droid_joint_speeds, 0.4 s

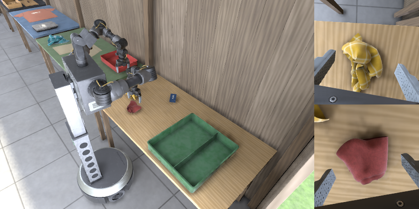R joints 89 -9 -112 96 -68 -3 -11, 412 38 107, 1 0 -100, 42 -91 0, 110. L joints 115 40 -127 118 -73 3 70, 464 349 228, 1 18 -98, 100 -4 0, 100. Torso joints 834. Base. Camera -176 -1219 1252, 41 63 -66, 84 -54 1

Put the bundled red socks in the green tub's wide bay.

[-0.01, 0.02, 0.01, 0.01, -0.01, -0.01, -0.01, 0.00, 0.00, -0.02, 0.01, 0.00, 0.00, 0.01, 0.02, 0.09, 0.001, 0.000, 0.000, 0.000]
